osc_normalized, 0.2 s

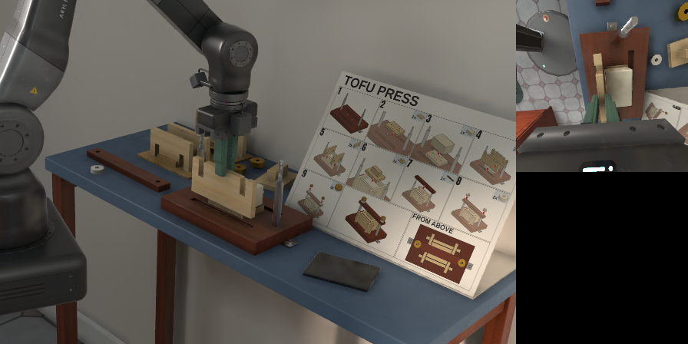R 452 -33 118, 1 0 -100, 94 35 1, 11. Camera -157 -1283 698, 44 81 -39, 89 -45 7

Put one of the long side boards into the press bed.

[0.001, 0.008, -0.004, 0.000, 0.000, 0.000, 1.00]
